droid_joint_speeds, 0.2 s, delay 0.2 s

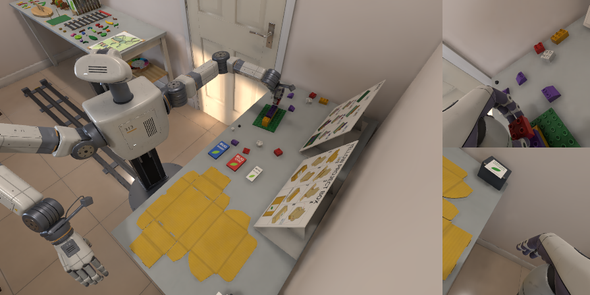R joints 0 136 -12 124 102 -25 38, 463 -377 130, 0 0 -100, 100 0 0, 96, tips 15 -12 123, 21 106 124, 4 106 125, -13 107 122, -28 104 102. L joints 94 103 -86 101 53 -104 97, 313 697 86, 1 1 -100, 28 -96 -1, 26, tips 15 -26 124, 24 -67 125, 6 -66 126, -10 -41 59, -21 -40 53. Torso joints 499. Base. Camera 882 -186 930, -48 40 -78, 66 75 -2

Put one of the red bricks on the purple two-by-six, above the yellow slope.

[0.01, -0.01, -0.01, 0.00, 0.00, 0.00, -0.01, 0.00, 0.000, 0.000, 0.000, 0.000, 0.000, 0.000, 0.000, 0.000, 0.000, 0.000, 0.000, 0.000, 0.000, 0.000, 0.000, -0.02, 0.02, -0.03, 0.05, -0.02, 0.02, 0.09, 0.89, 0.000, 0.000, 0.000, 0.000, 0.000, 0.000, 0.000, 0.000, 0.000, 0.000, 0.000, 0.000, 0.000, 0.000, 0.000, 0.000, 0.000, 0.000, 0.00]
